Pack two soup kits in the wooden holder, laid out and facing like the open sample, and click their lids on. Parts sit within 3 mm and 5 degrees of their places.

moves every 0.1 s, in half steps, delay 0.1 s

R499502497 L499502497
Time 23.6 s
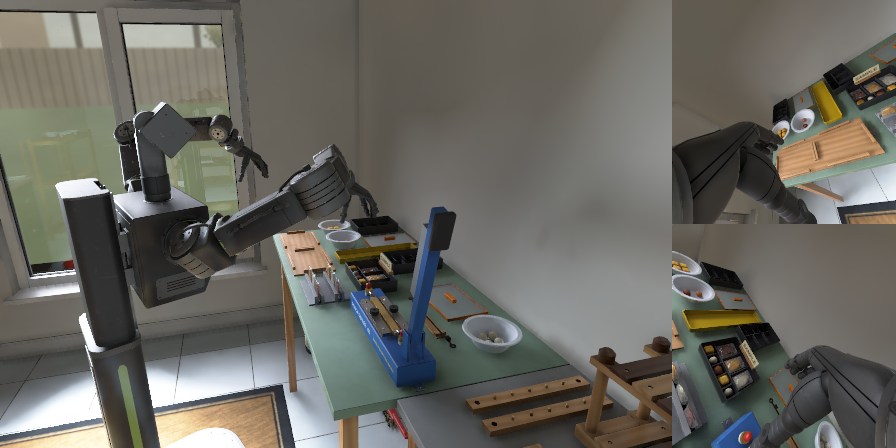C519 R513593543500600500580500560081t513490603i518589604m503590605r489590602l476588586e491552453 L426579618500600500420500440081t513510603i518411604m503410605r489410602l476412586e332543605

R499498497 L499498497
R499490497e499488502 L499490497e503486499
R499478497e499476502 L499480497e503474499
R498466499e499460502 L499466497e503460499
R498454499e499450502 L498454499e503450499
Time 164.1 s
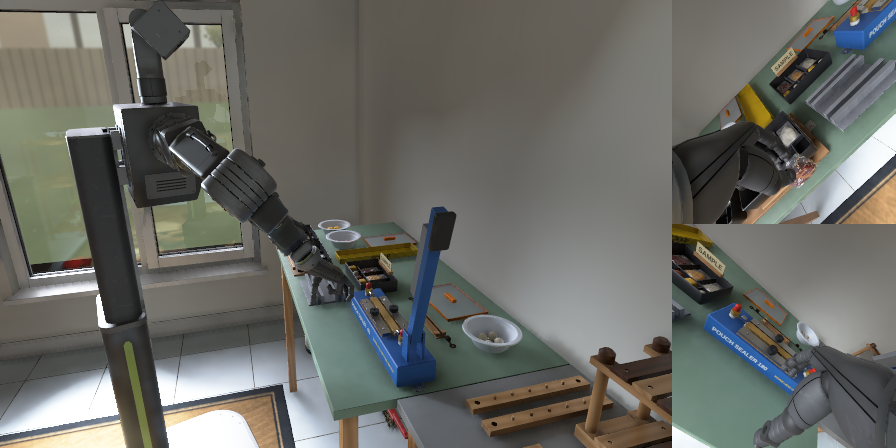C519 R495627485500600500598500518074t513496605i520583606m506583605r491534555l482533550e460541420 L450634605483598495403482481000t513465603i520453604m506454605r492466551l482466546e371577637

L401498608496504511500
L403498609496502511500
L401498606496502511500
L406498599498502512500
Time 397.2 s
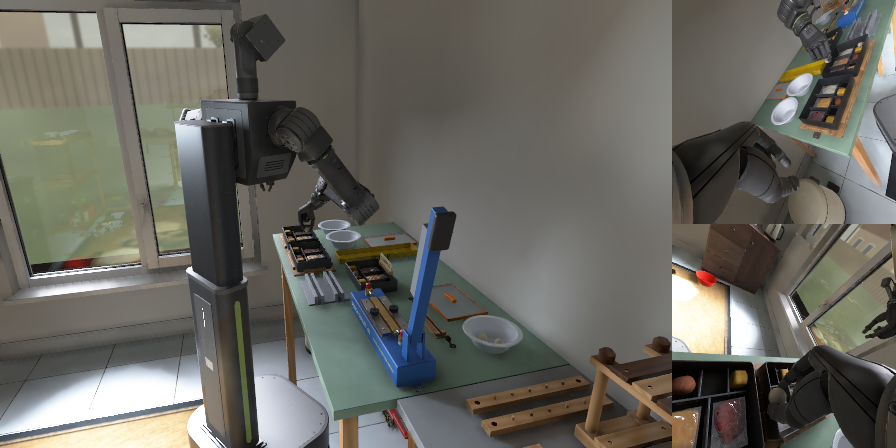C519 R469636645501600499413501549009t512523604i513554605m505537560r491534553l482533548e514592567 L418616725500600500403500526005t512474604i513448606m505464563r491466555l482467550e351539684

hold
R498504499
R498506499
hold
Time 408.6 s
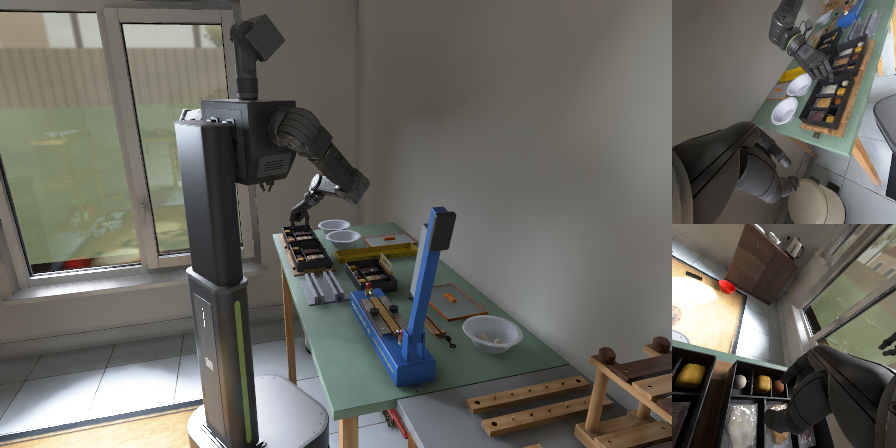C519 R461640662500600500405500531022t512515604i513564605m505537562r491534555l482533550e509583590 L418616725500600500403500526005t512474604i513448606m505464563r491466555l482467550e351539684

R593498411500540500500t500501500m500500501r501500500l501500500
R599496404500542500500t500502500i500497500m500499500
R602496401498544499500t500502500i500497500m500500499r500500499l500500499
R602494401498544499500t500501500i499500500m500500501r499500500l499500500
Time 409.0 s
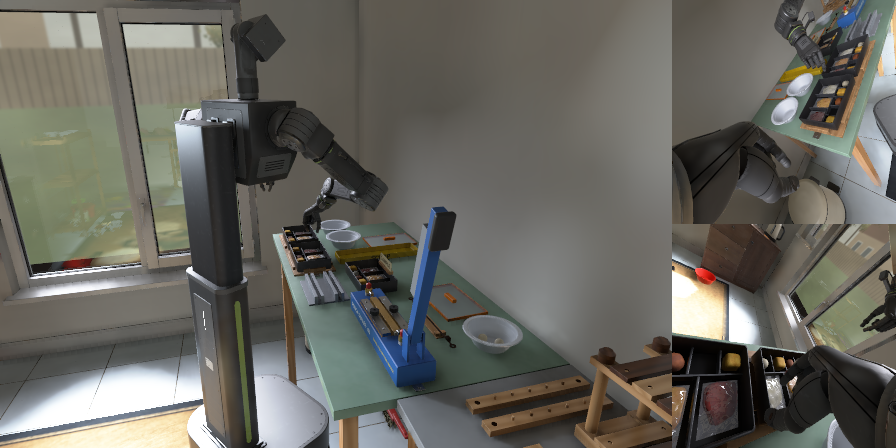C519 R476640648500600501414500551020t513517604i513561605m505537562r492534555l482533550e522583571 L418616725500600500403500526005t512474604i513448606m505464563r491466555l482467550e351539684

R601496399498544499500i500501500m500500501l500500501
R601496399500544500500i500501500r500500501l500500501
R599496398500544500500
R597496398498546499500
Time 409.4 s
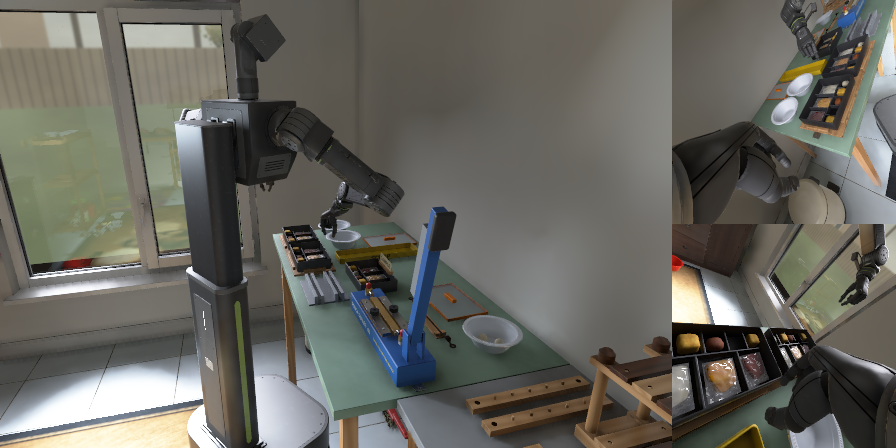C519 R493639633500600501429500570019t513518604i513561605m505536563r491534555l482533550e530580549 L418616725500600500403500526005t512474604i513448606m505464563r491466555l482467550e351539684

R595496397498546499500
R594496394498544499500
R594496394500544500500
R592496394500544500500
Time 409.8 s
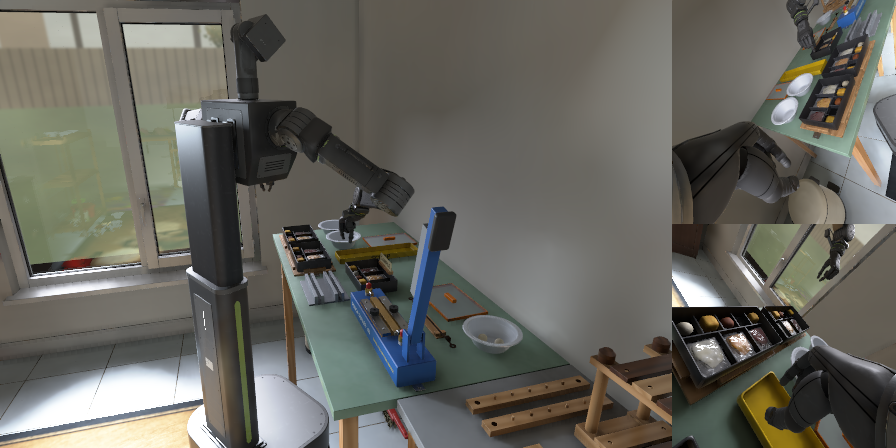C519 R509638616500600501449500586019t513518604i513561605m505536563r492534556l482533550e533572527 L418616725500600500403500526005t512474604i513448606m505464563r491466555l482467550e351539684

R590496393500544500500
R589496392498544499500
R587496392498544499500
R585496391498544499500
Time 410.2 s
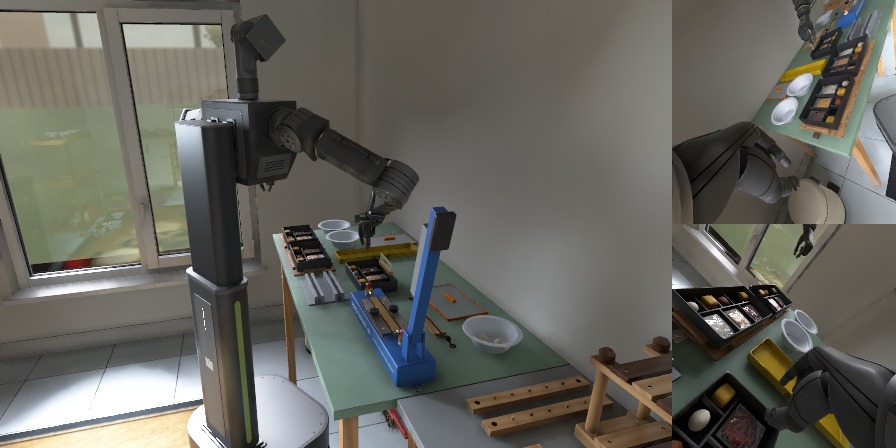C519 R525637599500600501471499596019t513518604i513561605m505536563r492534556l482533550e532560510 L418616725500600500403500526005t512474604i513448606m505464563r491466555l482467550e351539684

R583496391500544500500
R581494390500544500500
R581494390500544500500
R582494388498544499500
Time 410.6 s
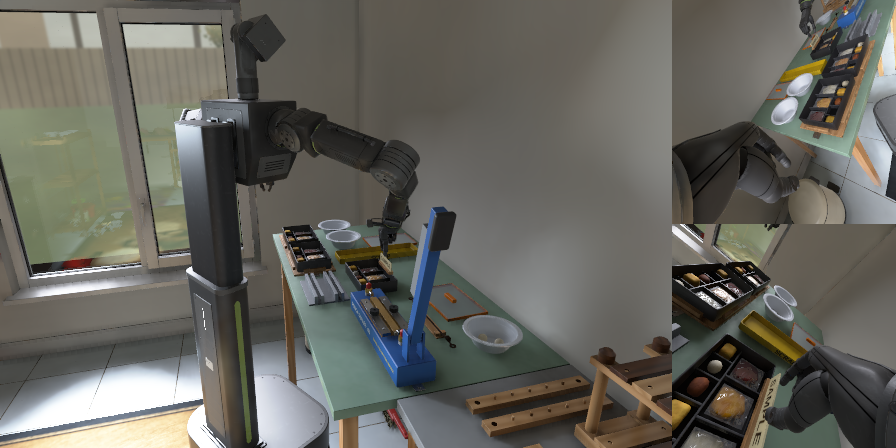C519 R540636581499600501495499600019t513518604i513561605m505536563r492534556l482533550e530546500 L418616725500600500403500526005t512474604i513448606m505464563r491466555l482467550e351539684

R584494387499546497500
R585496385497546497500
R581496384497546497500
R578496387498544499500
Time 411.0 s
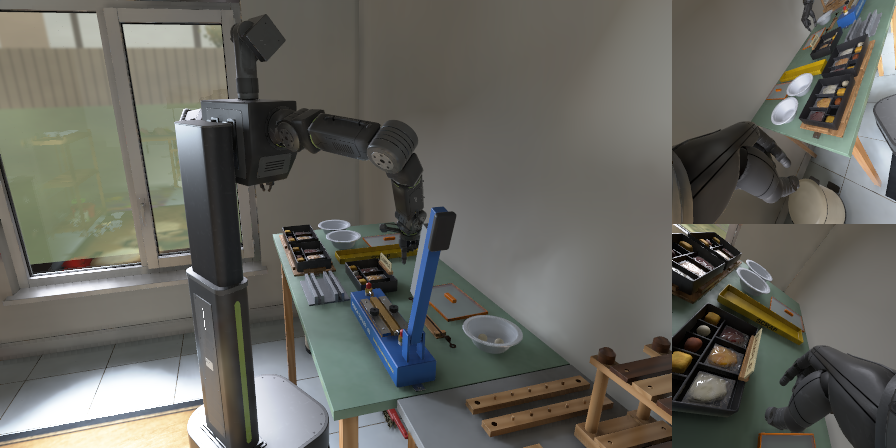C519 R554635562500600501520499598019t513518604i513561605m505536563r492534556l482533550e527535495 L418616725500600500403500526005t512474604i513448606m505464563r491466555l482467550e351539684

R576494391500542500500
R572494398501538498500
R565496406501534498500
R551498422501528498500
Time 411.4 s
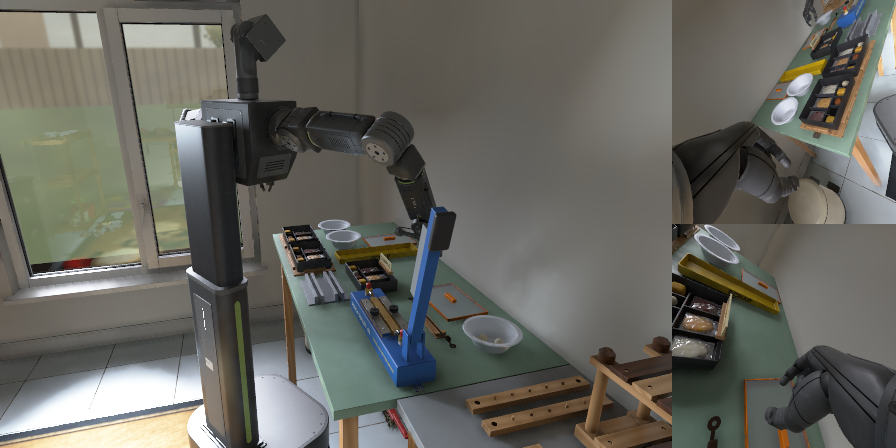C519 R567634545500600500542500591019t513518604i513561605m505536563r492534556l482533550e523531491 L418616725500600500403500526005t512474604i513448606m505464563r491466555l482467550e351539684

R536500442501522498500
R520500465
hold
R500500494
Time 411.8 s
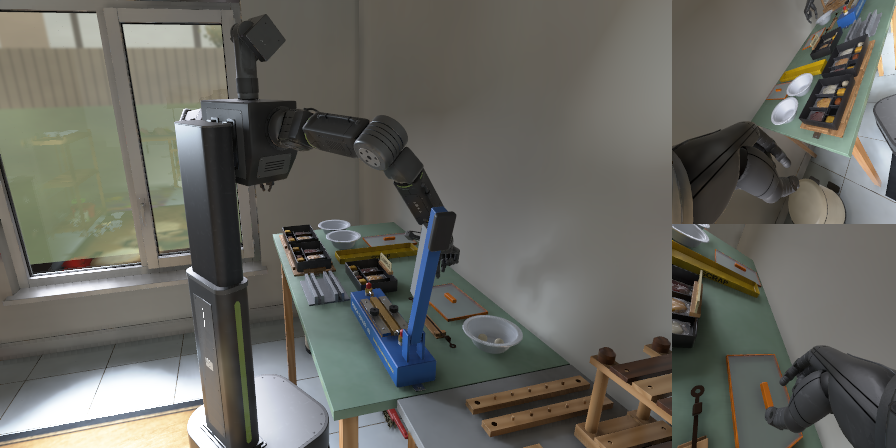C519 R575634534501600501554499584019t513518604i513561605m505536563r492534556l482533550e520533488 L418616725500600500403500526005t512474604i513448606m505464563r491466555l482467550e351539684

hold
hold
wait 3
R495498503
hold
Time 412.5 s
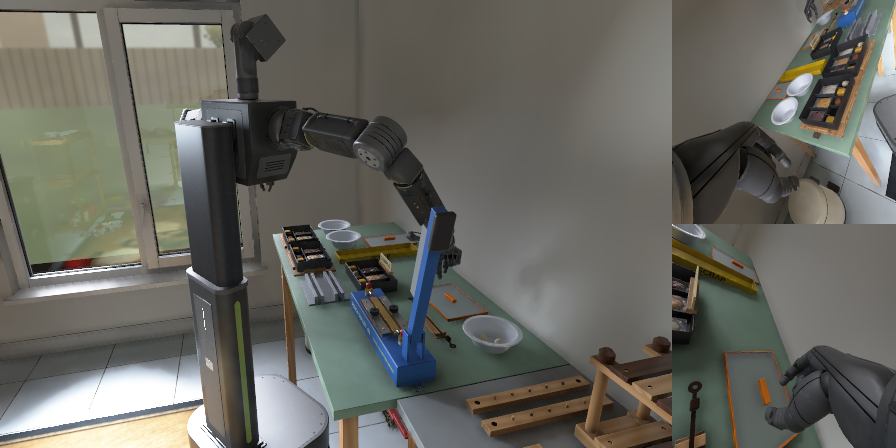C519 R575634533501600500555499584019t513518604i513561605m505536563r492534556l482533550e519533488 L418616725500600500403500526005t512474604i513448606m505464563r491466555l482467550e351539684

hold
R494498500
hold
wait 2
R496502501 L496506501
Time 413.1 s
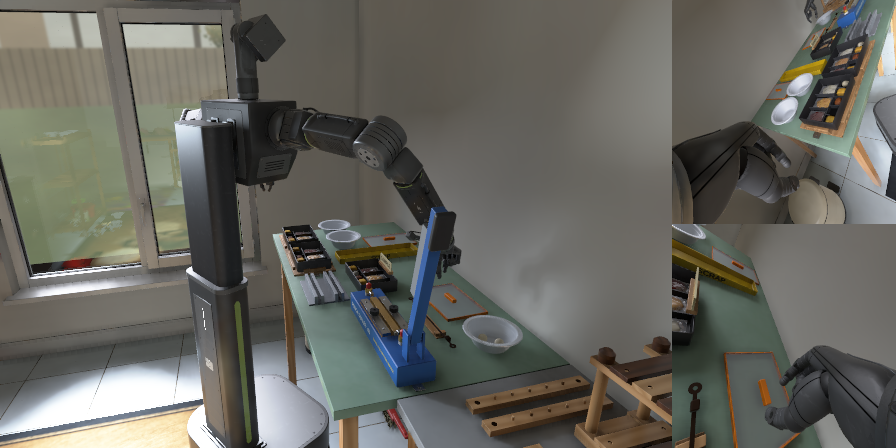C519 R575633533501600500555499584019t513518604i513561605m505536563r492534556l482533550e519533488 L418616725500600500403500526005t512474604i513448606m505464563r491466555l482467550e351539684

R496514501e516524514 L496518501e512522508
R496532501e516542514 L496536499e512540508
R496550501e516560514 L496554499e512558508
R496558501e516568514 L497562501e512566508
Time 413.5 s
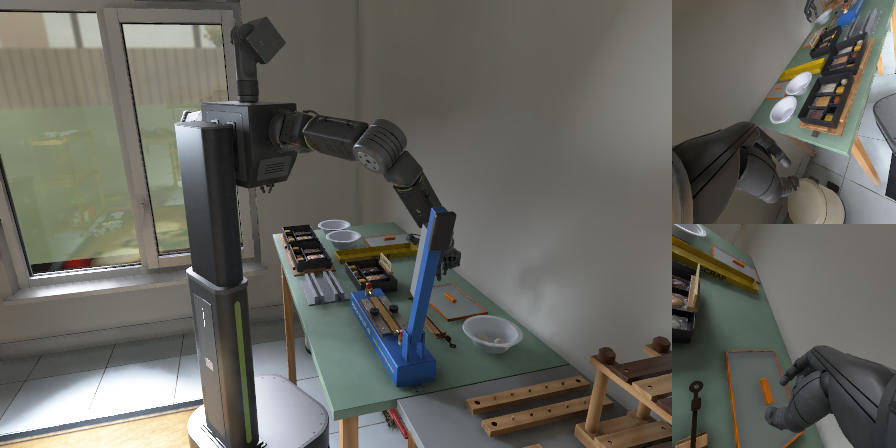C519 R575636534501600500555499584019t513518604i513561605m505536563r492534556l482533550e519535488 L418619725500600500403500526005t512474604i513448606m505464563r491466555l482467550e351541684

R496556501e515568513 L496560501e510566508
R496542499e515554513 L496546501e512550508
R496524499 Le512532508
hold
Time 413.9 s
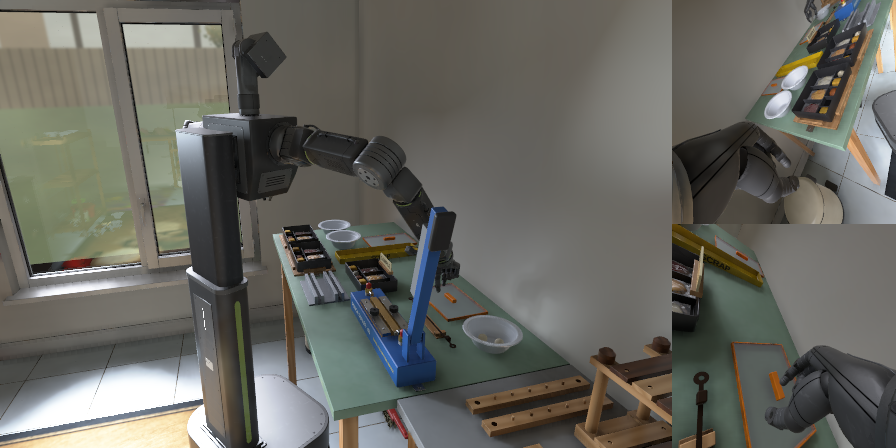C519 R575645534501600500555499584019t513518604i513561605m505536563r492534556l482533550e519544488 L418627725500600500403500526005t512474604i513448606m505464563r491466555l482467550e351550684

hold
hold
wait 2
R496498501e509514509
Re504520506 Le509510503
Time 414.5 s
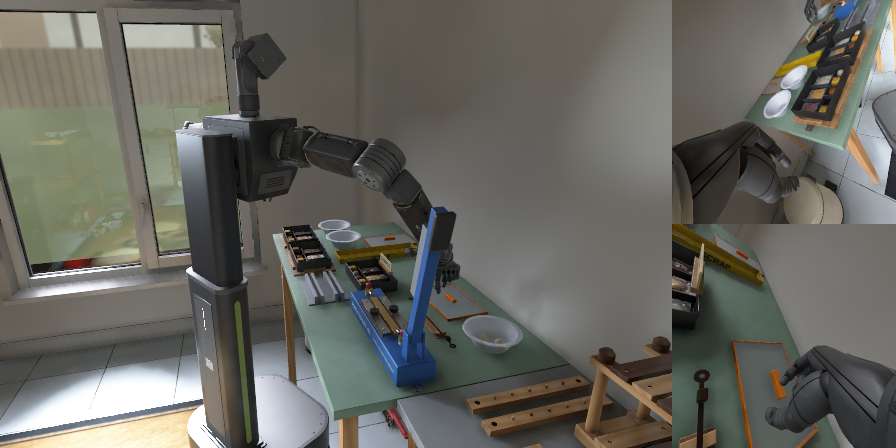C519 R575646533501600500555499584019t513518604i513561605m505536563r492534556l482533550e519545488 L418628725500600500403500526005t512474604i513448606m505464563r491466555l482467550e351551684

R493496502
Re498524499 L496504499e511508504
Re496528499 Le514504509
R493496502e492534497
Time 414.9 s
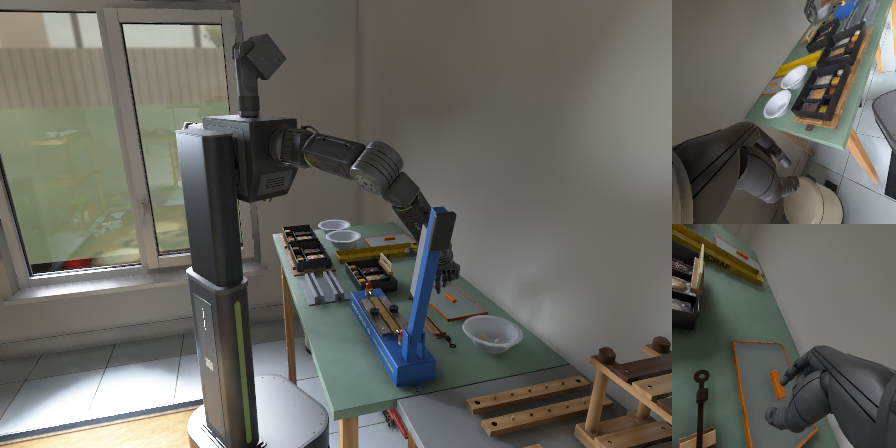C519 R575645533501600500555499584019t513518604i513561605m505536563r492534556l482533550e518547486 L418628725500600500403500526005t512474604i513448606m505464563r491466555l482467550e351552684

Re491534497
Re491532497
hold
hold
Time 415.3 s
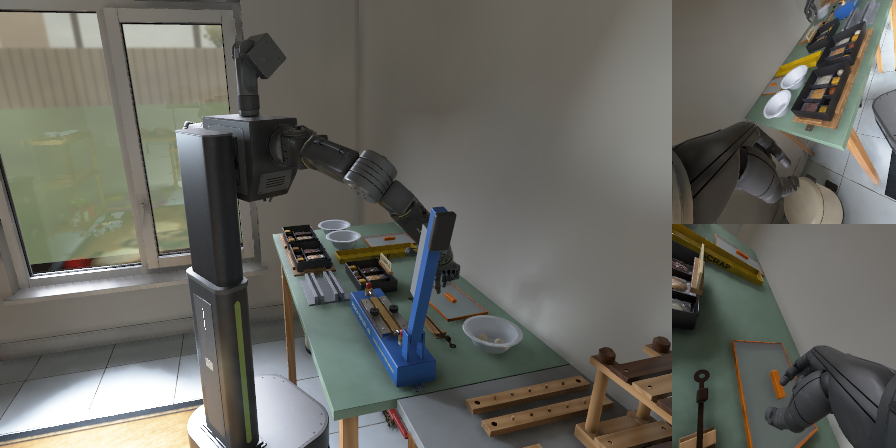C519 R575645533501600500555499584019t513518604i513561605m505536563r492534556l482533550e514551484 L418628725500600500403500526005t512474604i513448606m505464563r491466555l482467550e351551684

hold
hold
hold
R491498489502506501500
R490498473501510503500
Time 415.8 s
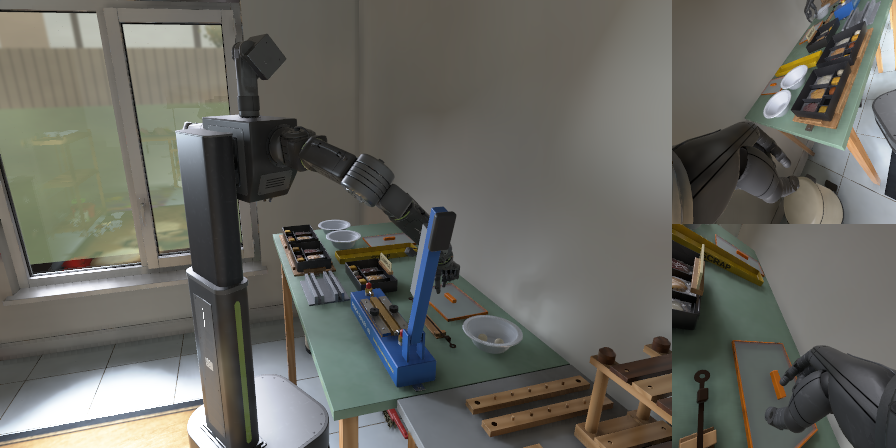C519 R575645533501600500555499584019t513518604i513561605m505536563r492534556l482533550e513553483 L418628725500600500403500526005t512474604i513448606m505464563r491466555l482467550e351552684

R489498450499518502500
R494498430499524502500
R501500408498530499500
R511500392500534500500
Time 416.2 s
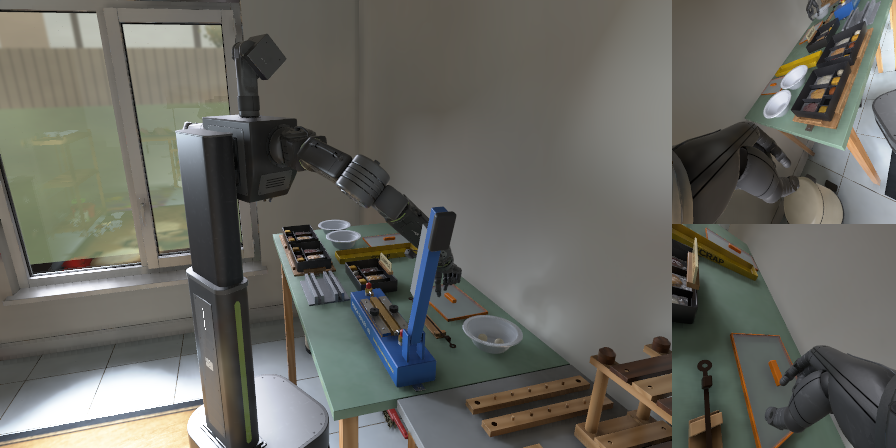C519 R575645527500600501561500579019t513518604i513561605m505536563r492534556l482533550e509553481 L418628725500600500403500526005t512474604i513448606m505464563r491466555l482467550e351552684

R524500384500536500500
R533500382500536500500
R540500385500534500500
R545498391498530499500e515542518
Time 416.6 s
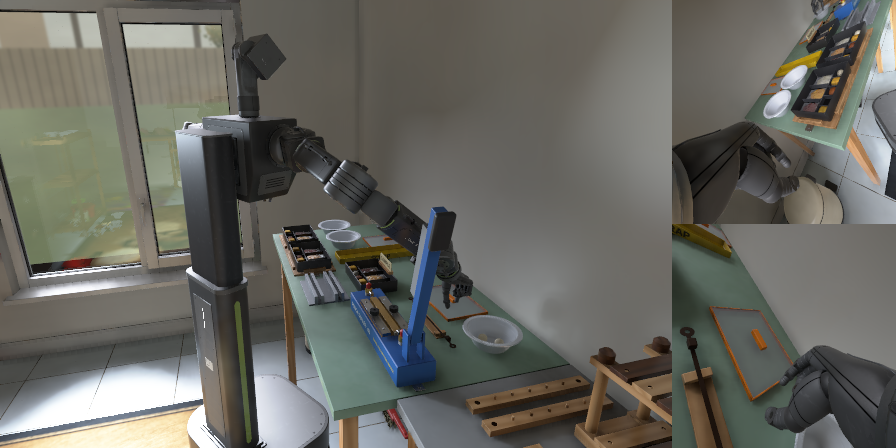C519 R578646509500600501575500566019t513518604i513561605m505536563r492534556l482533550e503556478 L418628725500600500403500526005t512474604i513448606m505464563r491466555l482467550e351552684

R545498403498526499500e513566523
R540498418498522499500e511580529
R528500440499518502500e517574531
R518502458499514502500e523556531
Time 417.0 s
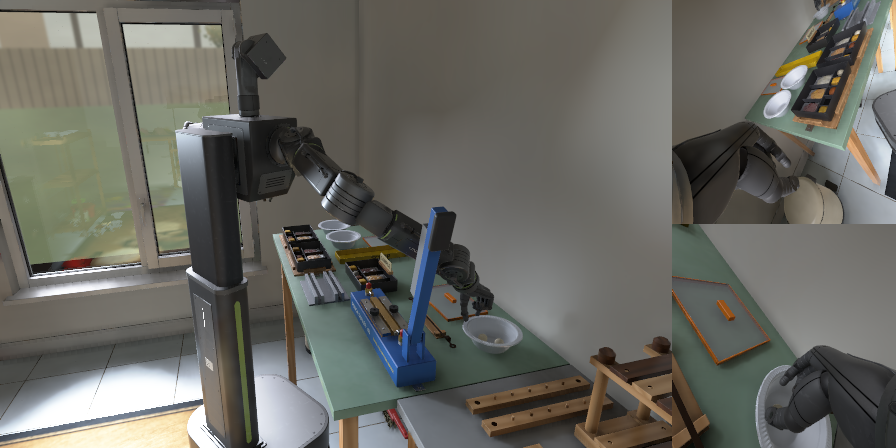C519 R587646492500600501584500554019t513518604i513561605m505536563r492534556l482533550e501564479 L418628725500600500403500526005t512474604i513448606m505464563r491466555l482467550e351552684

R509500478e529532527
Re525520521
hold
hold
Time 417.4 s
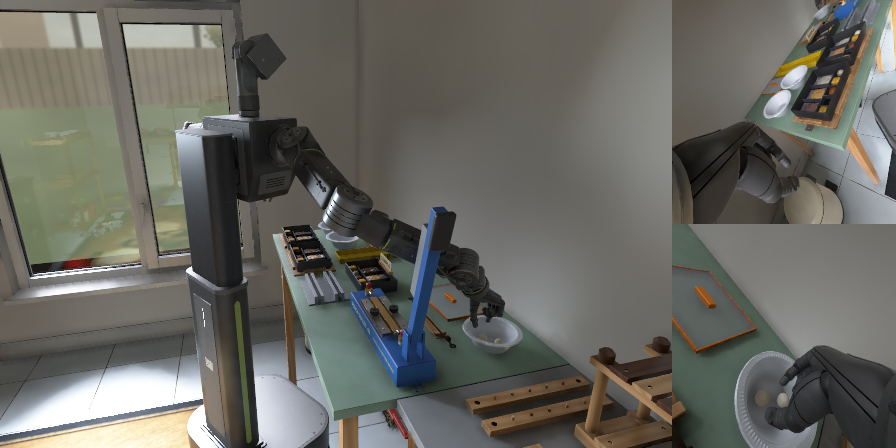C519 R590646486499600501587501549019t513518604i513561605m505536563r492534556l482533550e502570482 L418628725500600500403500526005t512474604i513448606m505464563r491466555l482467550e351552684

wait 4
R493500502
hold
hold
hold
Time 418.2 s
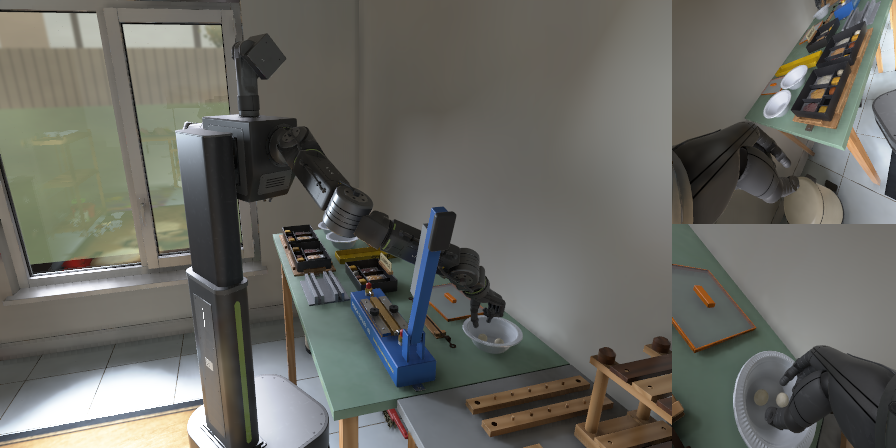C519 R590646486499600500587501549019t513518604i513561605m505536563r492534556l482533550e502570482 L418628725500600500403500526005t512474604i513448606m505464563r491466555l482467550e351552684

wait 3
R496510507e518536527
R501524511499500497500e521560539
R504544514e525584557
R503556516e532584568
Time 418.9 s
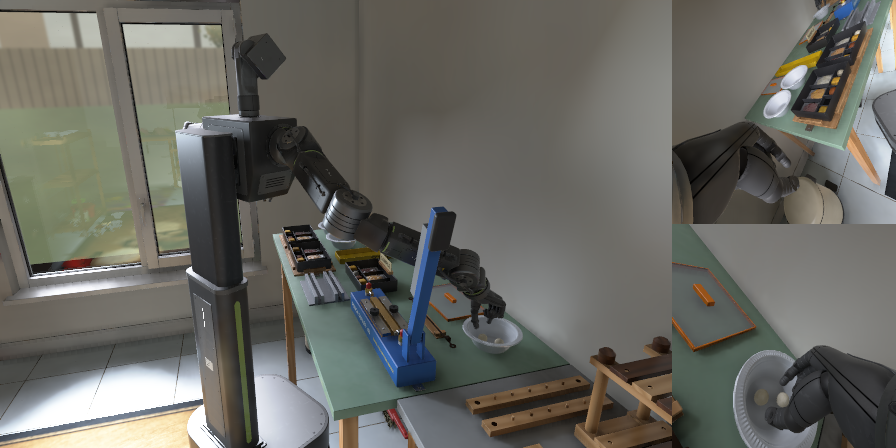C519 R591647486500600500587500549019t513518604i513561605m505536563r492534556l482533550e501574483 L418628725500600500403500526005t512474604i513448606m505464563r491466555l482467550e351552684

R498556512e535570564
R494546511e537548554
Re533528540
R492512504
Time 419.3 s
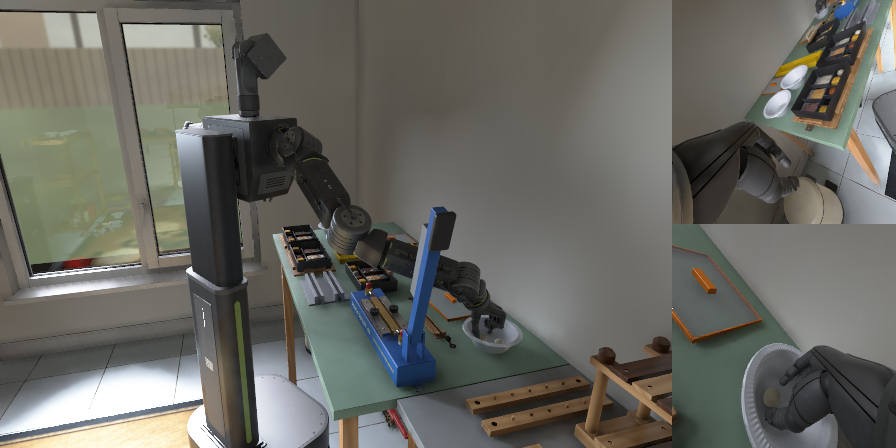C519 R592656488500600500587500549019t513518604i513561605m505536563r492534556l482533550e503585490 L418628725500600500403500526005t512474604i513448606m505464563r491466555l482467550e351552684

R492502504
hold
hold
Rt500503500i500497500
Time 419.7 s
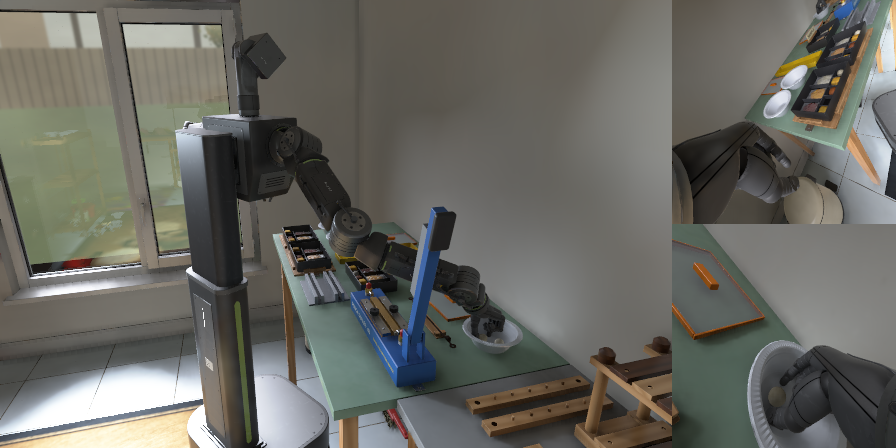C519 R592658488500600500587500549019t513518604i513561605m505536563r492534556l482533550e503587492 L418628725500600500403500526005t512474604i513448606m505464563r491466555l482467550e351551684

Rt500508500i500491500
Rt500502500i500497500
Rt500503499i500497499m500500498r500500499l501500499
Rt500503500i500496500m499500500r500501500l501500500
Ri500495500m499500500r500501500
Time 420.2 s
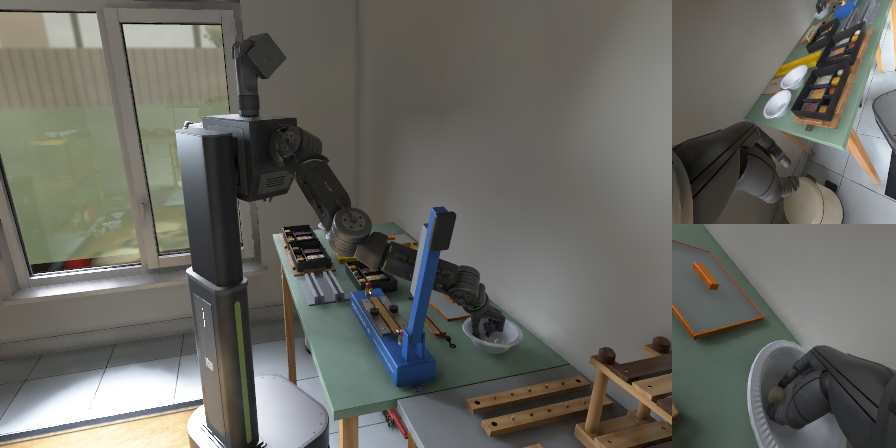C519 R592658488500600500587500549012t513522604i513556605m505536562r492534556l482533550e503587492 L418628725500600500403500526005t512474604i513448606m505464563r491466555l482467550e351551684

Rt500500501i500498500m500500501
Rt500501500i500498499m500500499r500500499l500500499
Ri500499499r500500498
Rt500505499i500496499m500500498l500500498
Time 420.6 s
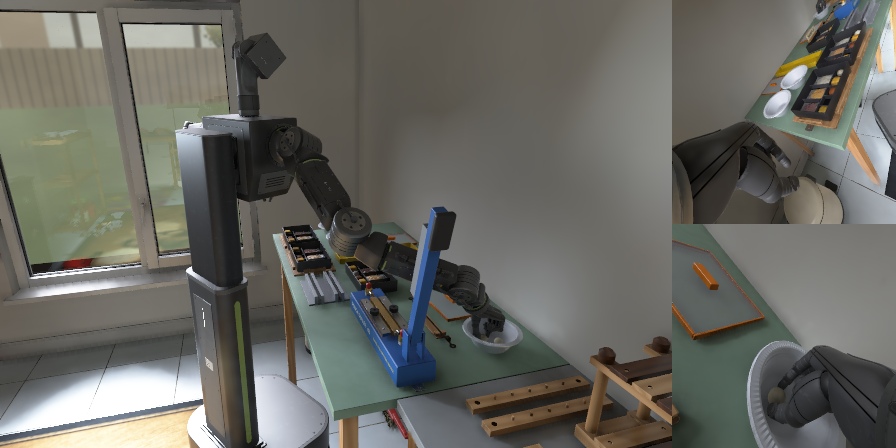C519 R592658488500600500587500549010t513522605i513554605m505536562r492534555l482533550e503587492 L418628725500600500403500526005t512474604i513448606m505464563r491466555l482467550e351551684

hold
Rr500500499
Rm500500499
hold
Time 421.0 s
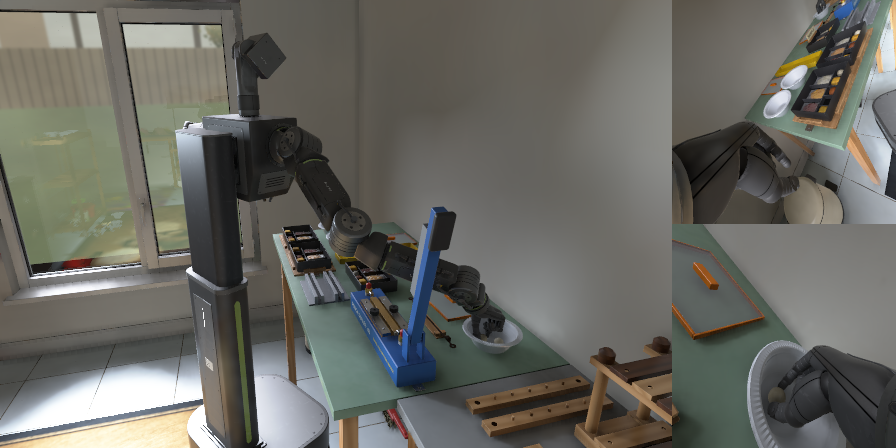C519 R592658488500600500587500549009t512523605i513553605m505536560r492534554l482533548e503587492 L418628725500600500403500526005t512474604i513448606m505464563r491466555l482467550e351551684

hold
hold
hold
hold
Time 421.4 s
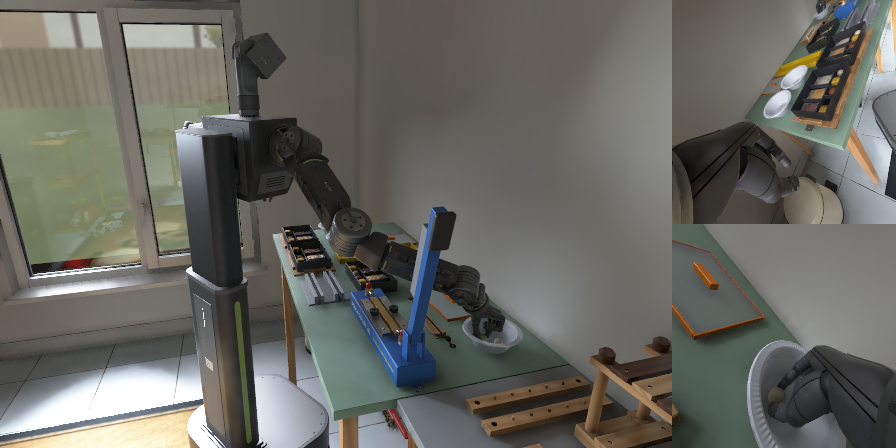C519 R592658488500600500587500549009t512524605i513553605m505537560r492534553l482533548e503587492 L418628725500600500403500526005t512474604i513448606m505464563r491466555l482467550e351551684

hold
hold
hold
hold
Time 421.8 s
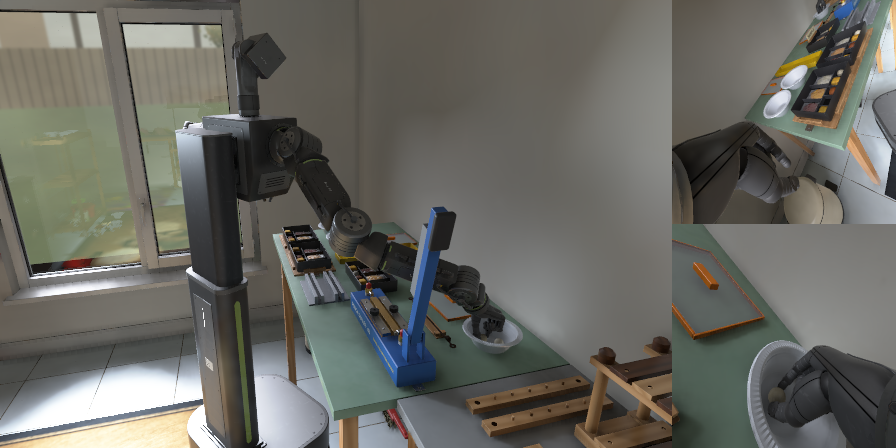C519 R592658488500600500587500549008t512524605i513553605m505537560r492534553l482533548e503587492 L418628725500600500403500526005t512474604i513448606m505464563r491466555l482467550e351551684

hold
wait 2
R492482504500498500500
R492464504e509498503
R490434505
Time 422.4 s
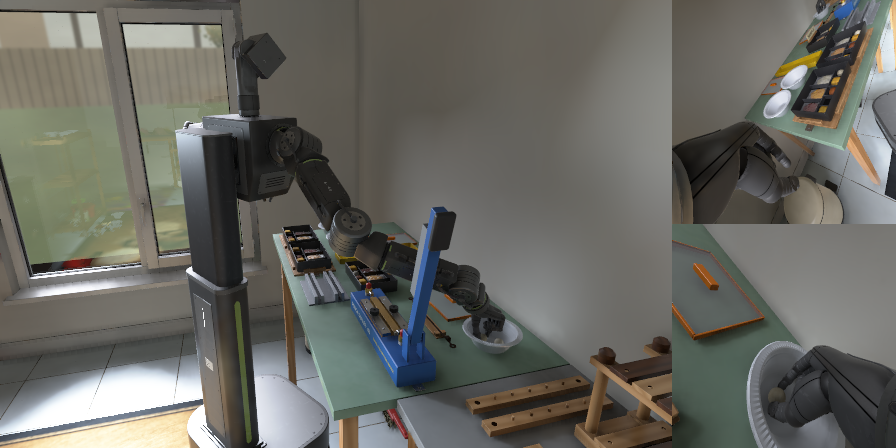C519 R592657488500600500587500549008t512524605i513553605m505537560r492534553l482533548e503586492 L418628725500600500403500526005t512474604i513448606m505464563r491466555l482467550e351551684

R485414512500496500500
R470402534500488500500
R453406560500480500500
R431426587500470500500
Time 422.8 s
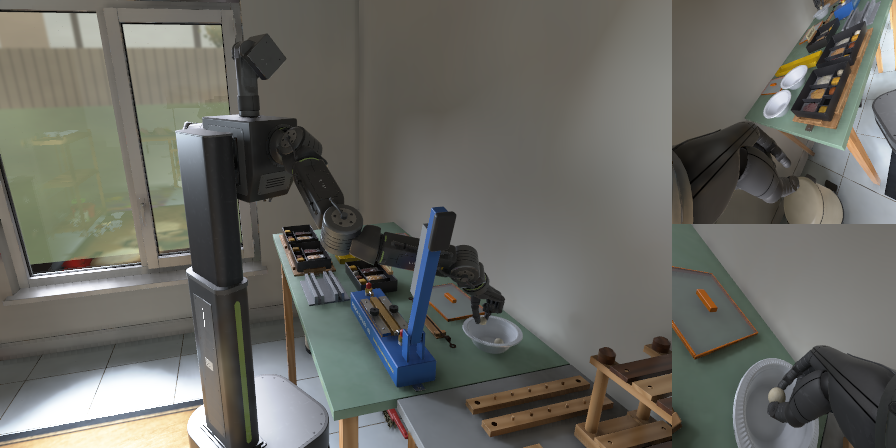C519 R590643491500600499585500552008t512524605i513553605m505537560r492534553l482533548e498583486 L418628725500600500403500526005t512474604i513448606m505464563r491466555l482467550e351552684

R417452605502464501500e464478475
R409474615502460501500e470488484
R406490618502458501500e476494490
R405498620502456501500e482500496
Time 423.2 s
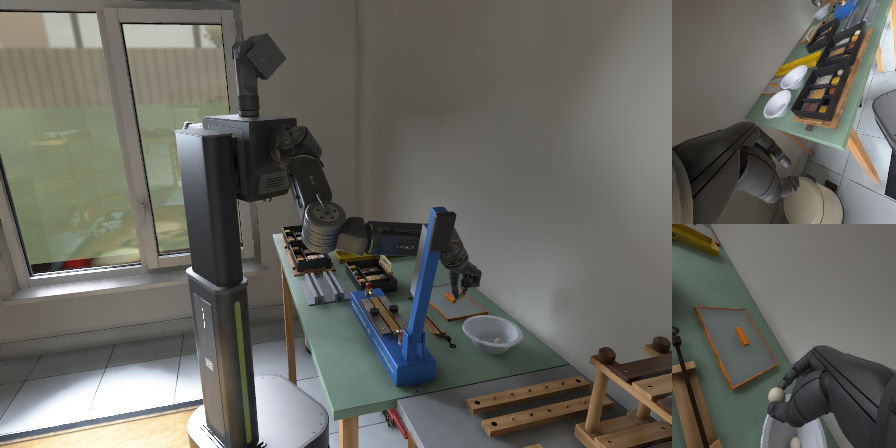C519 R579635506501600499574500567008t512524605i513553605m505537560r492534553l482533548e488579481 L418628725500600500403500526005t512474604i513448606m505464563r491466555l482467550e351552684

R403502620502456501500
R403504620501456503500e504486495
R403504620501456503500e521466488
R401504619503456503500e531464489
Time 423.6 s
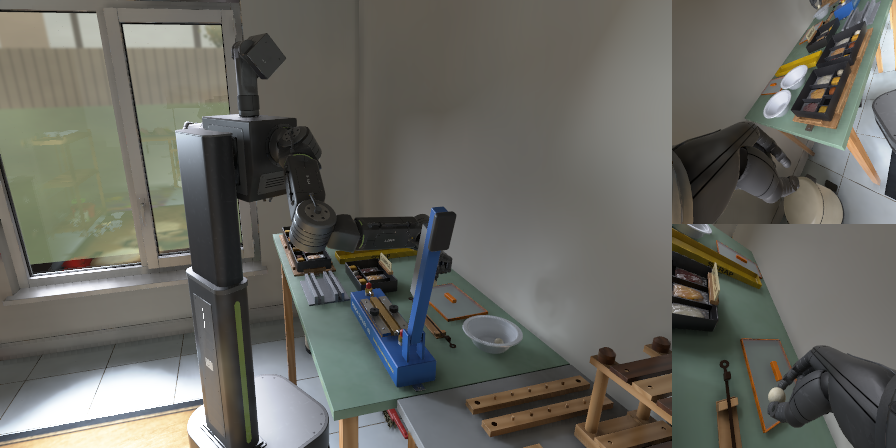C519 R564635525501600498557501582008t512524605i513553605m505537560r492534553l482533548e482578479 L418628725500600500403500526005t512474604i513448606m505464563r491466555l482467550e351552684

R400504616503456503500e535474495
R398502616503458503500e537488502
R397502613502458501500e542496508
R397502613502458501500e558486509
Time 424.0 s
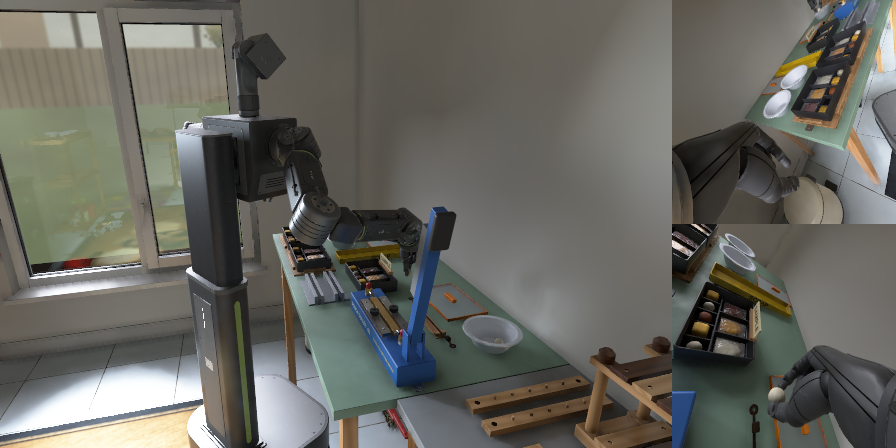C519 R549635544501600499536501593008t512524605i513553605m505537560r492534553l482533548e483573477 L418628725500600500403500526005t512474604i513448606m505464563r491466555l482467550e351552684

R396502609500458500500e613426508
R394502608499458502500e661388524
R390504609501458503500e691376553
R383506611503458505500e693398585
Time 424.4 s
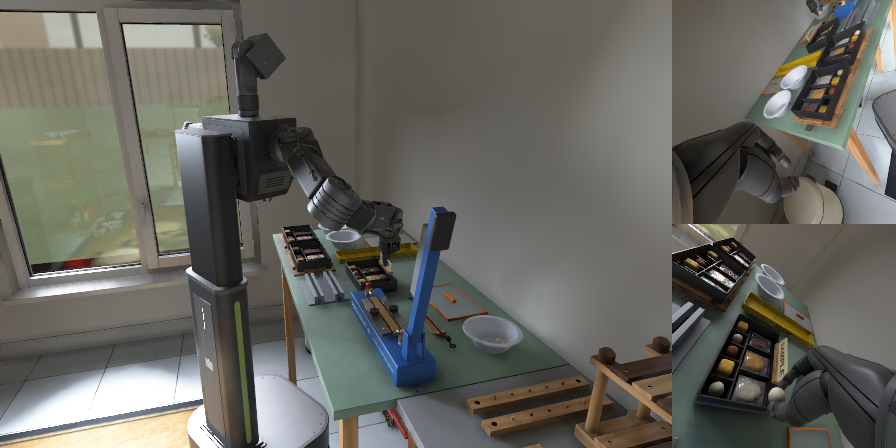C519 R535635561502600498514502599008t512524605i513553605m505537560r492534553l482533548e494565477 L418628725500600500403500526005t512474604i513448606m505464563r491466555l482467550e351552684

R378508613503458505500e690424620
R375508610503458505500e677446645
R375506608501458503500e653474661
R375506604501458503500e624504659
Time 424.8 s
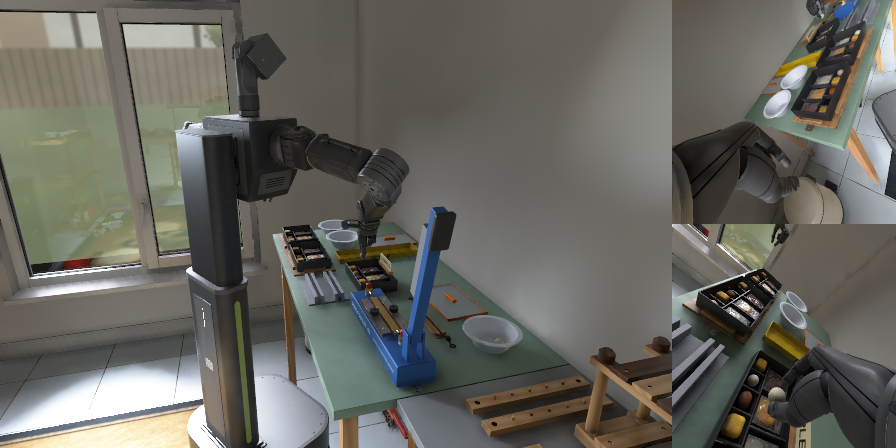C519 R518635578501600499492501600008t512524605i513553605m505537560r492534553l482533548e522551490 L418628725500600500403500526005t512474604i513448606m505464563r491466555l482467550e351552684

R375506602501460503500e593536651
R377504603501462503500e569554647
R381504599501462503500
R381504599502462501500
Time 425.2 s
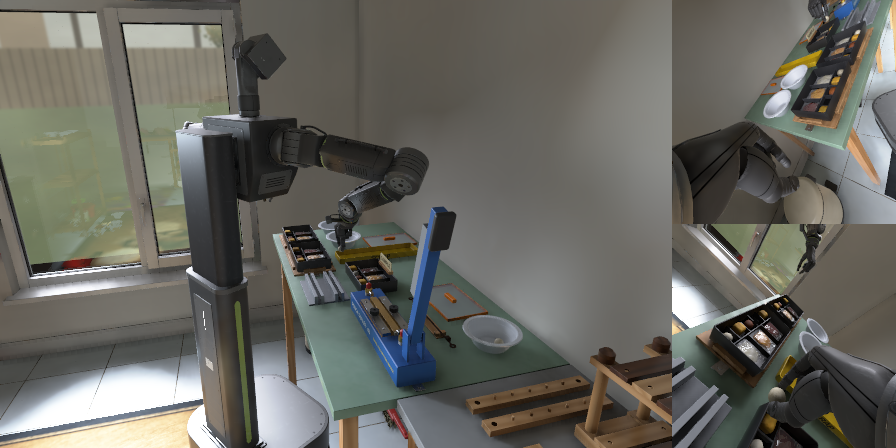C519 R500635594501600499470501596008t512524605i513553605m505537560r492534553l482533548e539554515 L418628725500600500403500526005t512474604i513448606m505464563r491466555l482467550e351551684

R383504598502462501500
R383504598500462500500
R384504596500462500500e500518677
R384502596500460500500
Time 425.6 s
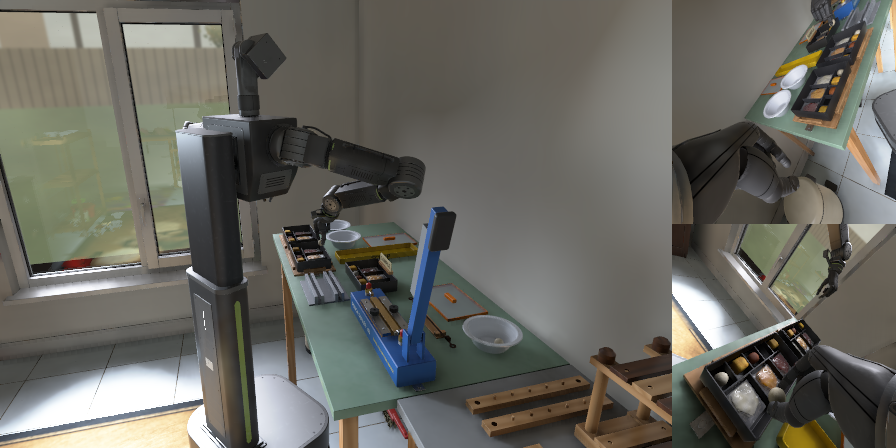C519 R482635610500600499451501587008t512524605i513553605m505537560r492534553l482533548e544564542 L418628725500600500403500526005t512474604i513448606m505464563r491466555l482467550e351551684

R387504593501462498500
R399518580501466498500
R417532567502474501500
R446544543502482501500
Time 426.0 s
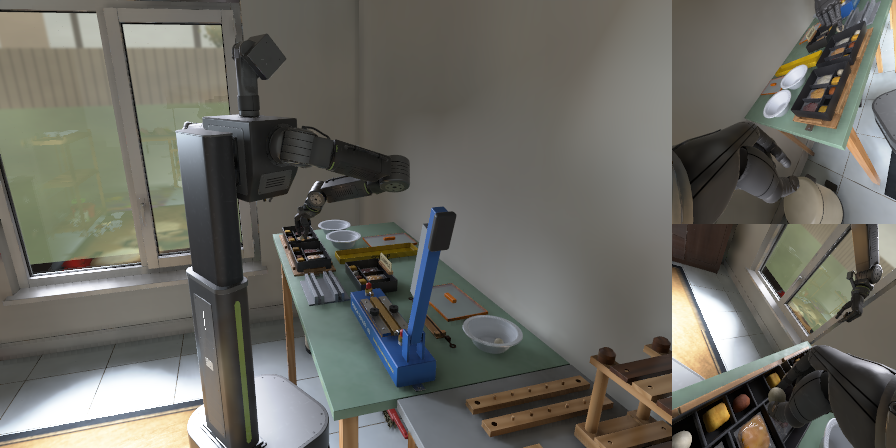C519 R465637624501600499435501576008t512524605i513553605m505537560r492534553l482533548e540568571 L418628725500600500403500526005t512474604i513448606m505464563r491466555l482467550e351551684

R469546523
R489536507
hold
hold
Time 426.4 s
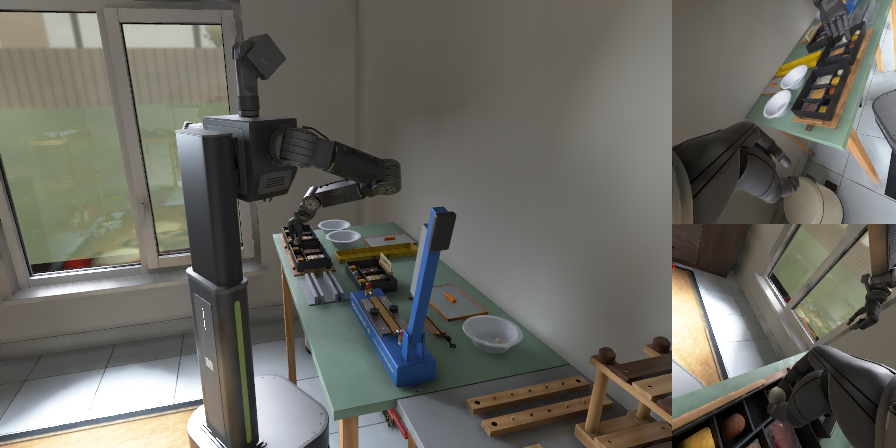C519 R460643629500600500430500572008t512524605i513553605m505537560r492534553l482533548e534572579 L418628725500600500403500526005t512474604i513448606m505464563r491466555l482467550e351551684

R496504499
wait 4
R496504499
hold
hold
hold
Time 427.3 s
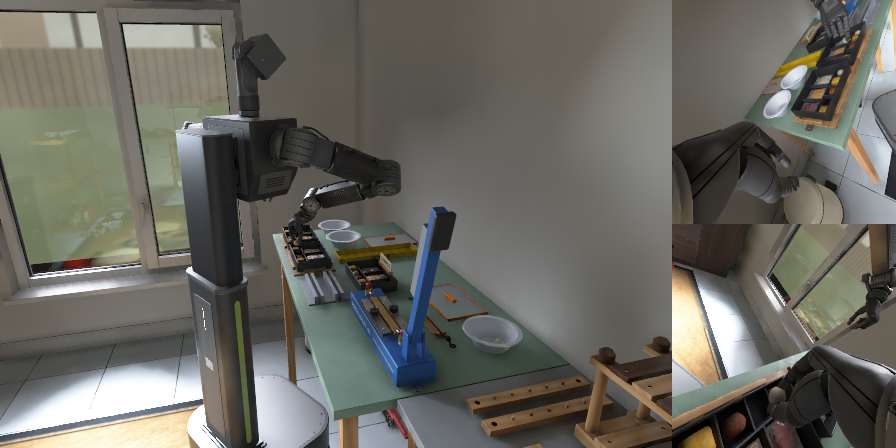C519 R460643629500600500431500572008t512524605i513553605m505537560r492534553l482533548e534573579 L418628725500600500403500526005t512474604i513448606m505464563r491466555l482467550e351551684

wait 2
R496514499
R496524499
R496538499
R498544499
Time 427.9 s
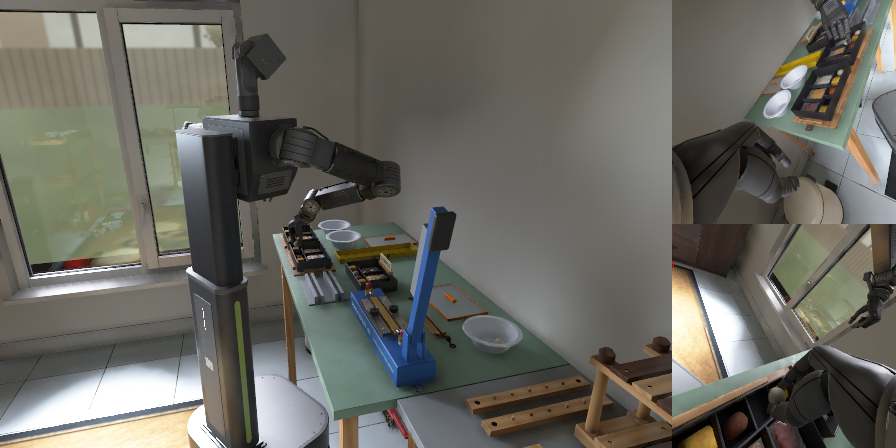C519 R460645629500600500430500572008t512524605i513553605m505537560r492534553l482533548e534574579 L418628725500600500403500526005t512474604i513448606m505464563r491466555l482467550e351551684

R496542499e498502499
R496534499e502496501
R496522499e504490501
Re507488498
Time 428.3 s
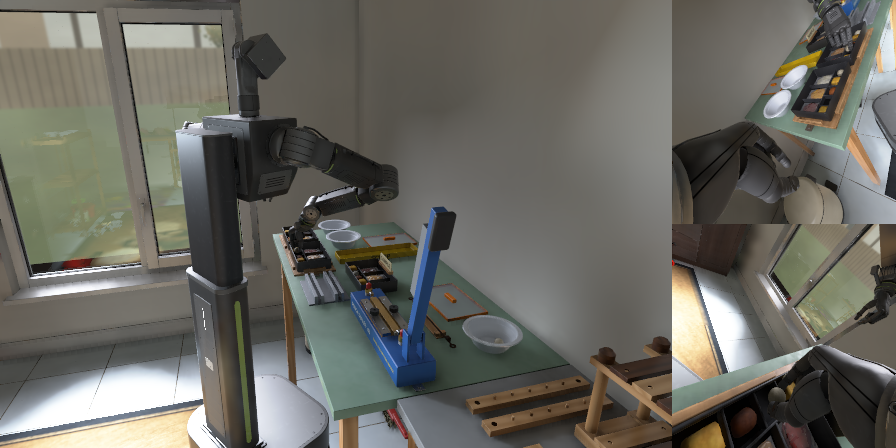C519 R460651629500600500430500572008t512524605i513553605m505537560r492534553l482533548e532577579 L418628725500600500403500526005t512474604i513448606m505464563r491466555l482467550e351551684

hold
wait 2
Rt500502500i500499500
Rt501500500i500499500
Rt500499500i500501500
